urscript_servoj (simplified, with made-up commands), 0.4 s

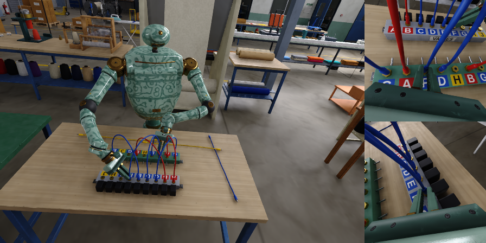R joints 53 37 -58 62 112 -58 -43, 606 -221 59, 36 60 -71, 86 -51 0, 11. L joints 54 21 -88 103 32 -73 83, 465 -28 59, 61 -35 -71, -50 -86 -1, 10. Torso joints 406. Base. Camera 1302 -196 870, -78 27 -56, 26 96 9
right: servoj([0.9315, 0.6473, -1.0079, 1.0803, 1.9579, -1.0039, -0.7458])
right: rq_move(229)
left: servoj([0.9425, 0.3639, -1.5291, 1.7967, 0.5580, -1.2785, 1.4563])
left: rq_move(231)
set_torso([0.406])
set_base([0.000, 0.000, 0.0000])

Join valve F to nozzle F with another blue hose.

right: servoj([0.9314, 0.6461, -1.0083, 1.0785, 1.9585, -1.0046, -0.7456])
right: rq_move(195)
left: servoj([0.9411, 0.3654, -1.5279, 1.7990, 0.5449, -1.2746, 1.4586])
left: rq_move(203)
set_base([0.000, 0.000, -0.0001])
